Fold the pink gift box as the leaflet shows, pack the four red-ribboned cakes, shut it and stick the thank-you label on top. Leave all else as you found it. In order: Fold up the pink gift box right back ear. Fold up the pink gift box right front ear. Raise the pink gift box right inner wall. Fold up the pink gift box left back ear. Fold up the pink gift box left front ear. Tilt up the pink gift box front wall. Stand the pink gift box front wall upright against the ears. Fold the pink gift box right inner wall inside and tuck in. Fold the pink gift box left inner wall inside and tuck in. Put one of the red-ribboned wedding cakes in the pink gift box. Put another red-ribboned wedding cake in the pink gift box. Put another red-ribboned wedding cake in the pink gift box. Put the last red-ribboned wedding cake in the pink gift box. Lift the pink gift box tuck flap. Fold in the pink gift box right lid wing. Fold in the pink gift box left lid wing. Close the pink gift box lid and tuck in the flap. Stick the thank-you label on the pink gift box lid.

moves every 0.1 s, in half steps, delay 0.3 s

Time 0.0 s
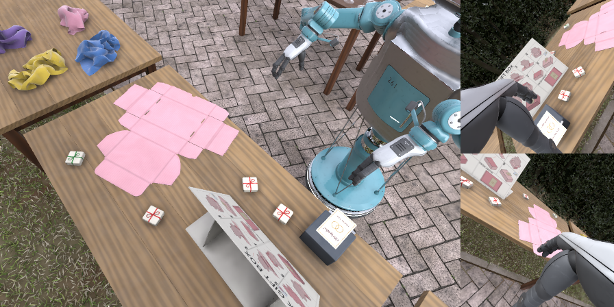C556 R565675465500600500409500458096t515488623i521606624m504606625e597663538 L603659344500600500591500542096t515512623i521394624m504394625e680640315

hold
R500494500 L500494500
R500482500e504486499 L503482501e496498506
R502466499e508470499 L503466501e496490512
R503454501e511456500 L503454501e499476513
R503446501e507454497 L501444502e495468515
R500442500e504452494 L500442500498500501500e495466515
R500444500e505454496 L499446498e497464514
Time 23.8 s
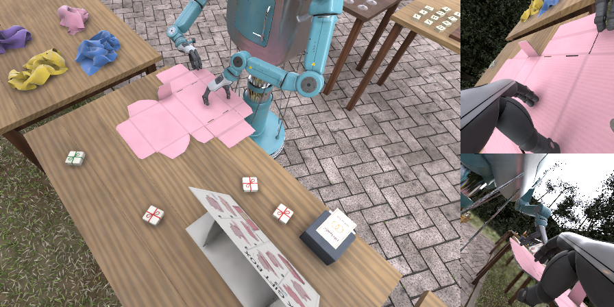C556 R469724526535570439535429439063t515508625i521586625m504585625e480668609 L496721471507600502596493526083t515502624i521404625m504404625e580669441

R502500493
R509500479 Lm501499502
R516500468
R519500465e501506487
R517488472e499500498
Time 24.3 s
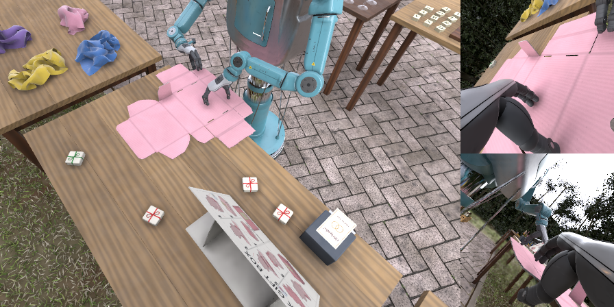C556 R469725525535571439535429439063t515508625i521586625m504585625e481668609 L496721471507600502596492526083t515502624i521404625m504404625e580669441

R511466483e498490516
R507448491
R507442491
R511442485t500501500
R520444475
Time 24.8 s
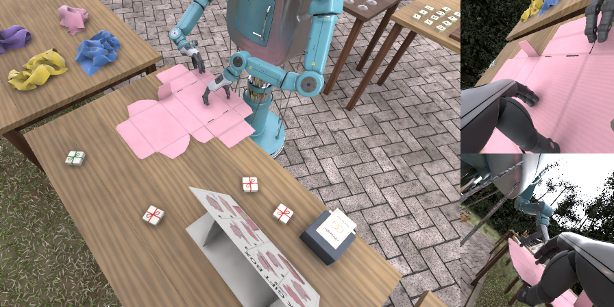C556 R473722518535571439535430439063t515507625i521586625m504585625e481669608 L495721471507600501596493526083t515502624i521404625m504404626e580669442

R529452463t500502500 Lm501498500
R538464453
R542482447
R544498447e504518473 Lm500498501
R541514450t500503500e507522469
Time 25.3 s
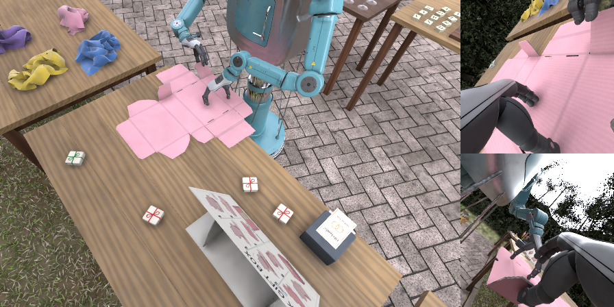C556 R477708513535571439536430438064t515507624i521586625m504585625e480665613 L495721471507600501596493526083t515502624i521404625m504404626e580669442

R534526459e513522467
R526534467t501503500e518522468
R522536474e516518470 Lm501498501
R514530482
hold
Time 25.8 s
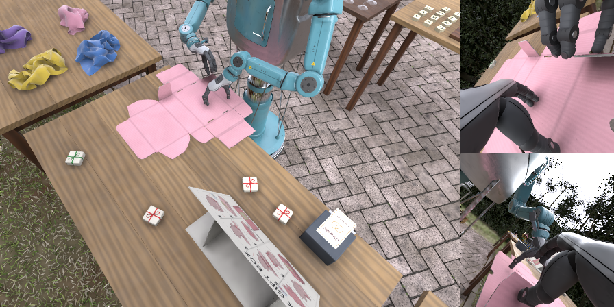C556 R488708501535571439535430439063t515508624i521586625m504585625e482670606 L495721471507600502596493526083t515502624i521404625m504404625e580669442

hold
R498502501t500499500
hold
R497496503
R488470513t500498500
